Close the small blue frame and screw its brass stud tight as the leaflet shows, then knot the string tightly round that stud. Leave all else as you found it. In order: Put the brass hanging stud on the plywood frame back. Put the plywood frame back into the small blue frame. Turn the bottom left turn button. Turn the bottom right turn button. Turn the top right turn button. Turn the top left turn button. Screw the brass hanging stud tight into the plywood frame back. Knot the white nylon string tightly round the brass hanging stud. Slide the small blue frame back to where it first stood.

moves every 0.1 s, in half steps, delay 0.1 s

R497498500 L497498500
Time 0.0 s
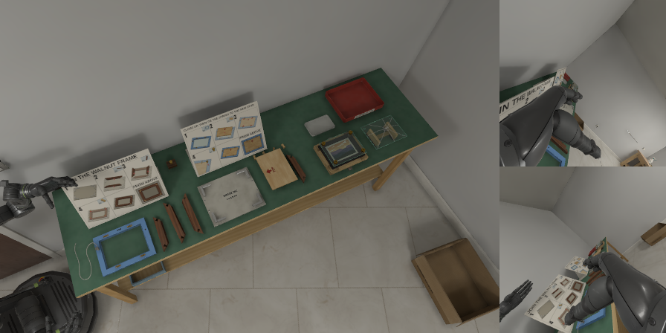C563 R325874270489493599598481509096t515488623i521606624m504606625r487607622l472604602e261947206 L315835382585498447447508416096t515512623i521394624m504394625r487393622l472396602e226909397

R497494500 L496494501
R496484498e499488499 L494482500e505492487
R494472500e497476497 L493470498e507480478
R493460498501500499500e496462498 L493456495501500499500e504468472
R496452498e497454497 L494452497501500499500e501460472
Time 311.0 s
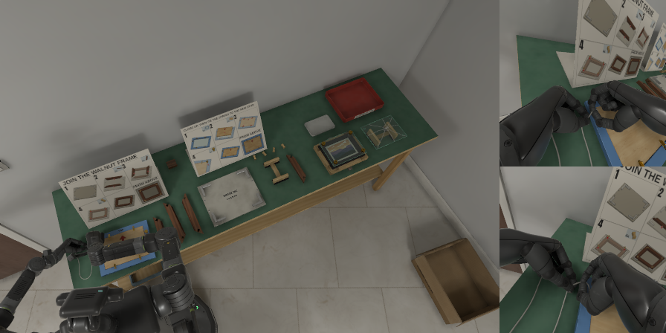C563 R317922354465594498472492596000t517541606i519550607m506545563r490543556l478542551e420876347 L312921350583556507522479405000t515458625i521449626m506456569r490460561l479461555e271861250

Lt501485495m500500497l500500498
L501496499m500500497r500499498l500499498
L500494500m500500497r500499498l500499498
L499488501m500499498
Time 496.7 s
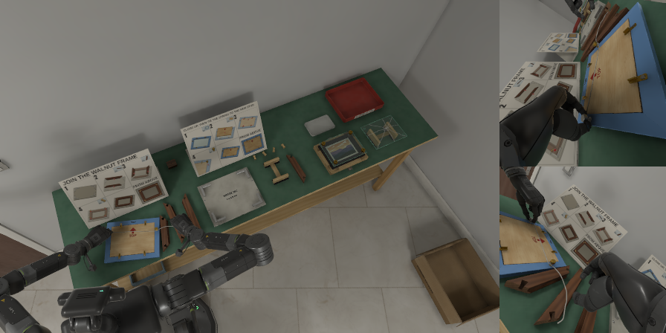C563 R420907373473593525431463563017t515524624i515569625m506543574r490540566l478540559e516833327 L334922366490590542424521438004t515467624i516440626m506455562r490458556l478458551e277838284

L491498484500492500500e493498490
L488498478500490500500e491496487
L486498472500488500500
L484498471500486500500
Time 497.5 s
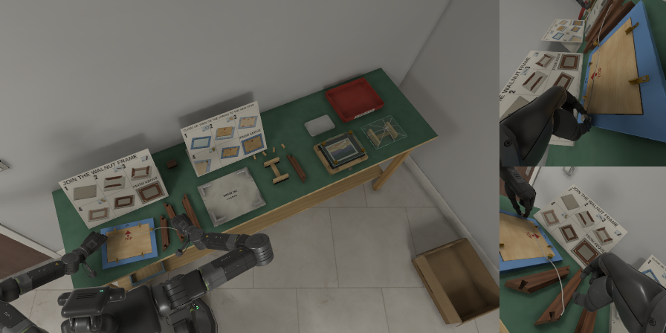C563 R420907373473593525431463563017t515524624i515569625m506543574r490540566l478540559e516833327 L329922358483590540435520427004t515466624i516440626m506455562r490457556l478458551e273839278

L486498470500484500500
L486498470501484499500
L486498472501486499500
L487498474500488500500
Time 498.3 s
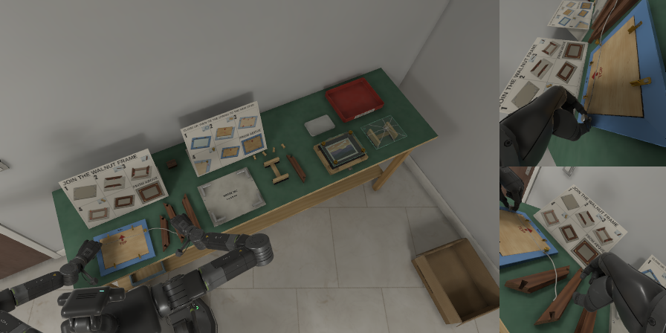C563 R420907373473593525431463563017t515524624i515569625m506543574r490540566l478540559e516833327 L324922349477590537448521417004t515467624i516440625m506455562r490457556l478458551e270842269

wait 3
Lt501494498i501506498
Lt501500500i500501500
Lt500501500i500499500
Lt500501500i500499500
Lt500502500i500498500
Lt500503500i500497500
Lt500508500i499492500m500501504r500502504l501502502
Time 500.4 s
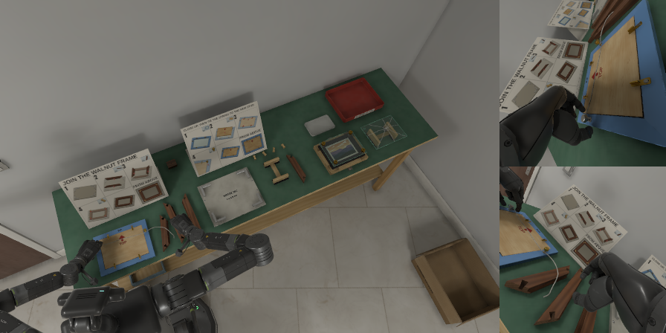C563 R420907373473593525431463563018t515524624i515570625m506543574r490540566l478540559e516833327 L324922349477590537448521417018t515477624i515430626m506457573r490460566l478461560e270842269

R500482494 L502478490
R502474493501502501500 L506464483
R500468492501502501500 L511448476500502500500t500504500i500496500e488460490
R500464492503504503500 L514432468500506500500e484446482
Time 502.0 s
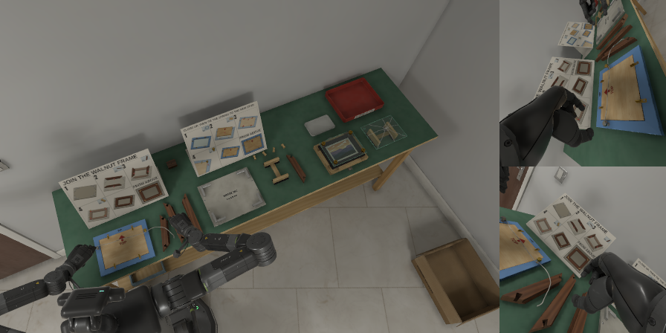C563 R421895371471592528435460565025t515519624i515574625m506543574r490540566l478540559e517822325 L329895336480590539441521422025t514481624i515426626m506456574r490460566l478461560e264824258

hold
hold
hold
hold
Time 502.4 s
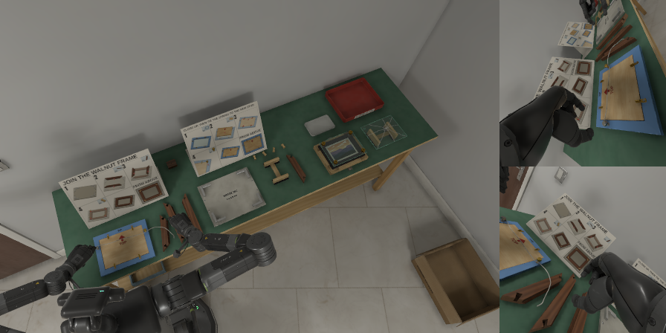C563 R421895371471592528435460565025t515519624i515574625m506543574r490540566l478540559e517822325 L329895336480590539441521422025t514481624i515426626m506456574r490460566l478461560e264824258

done
